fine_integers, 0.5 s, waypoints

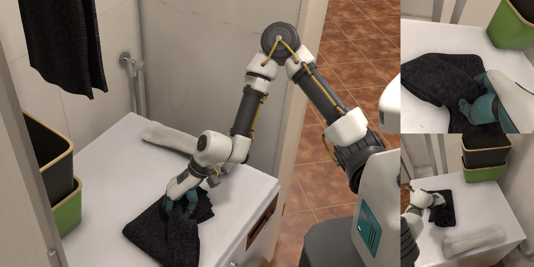R 454 -267 42, -13 13 -98, 99 -4 -14, 12, tips 23 47 120, 20 77 125, 4 72 126, -13 69 122, -28 71 109. Camera 585 530 1029, -16 -74 -65, -98 19 1
45399,-26713,4217,-21446,-20344,109,1191,2321,4731,11959,1959,7687,12528,402,7158,12555,-1260,6924,12177,-2791,7144,10925

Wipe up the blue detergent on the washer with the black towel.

51551,-34138,4229,-23548,-19004,60,0,1958,6709,10870,2061,5852,12123,480,6113,12158,-1260,6891,12173,-2786,7212,10923
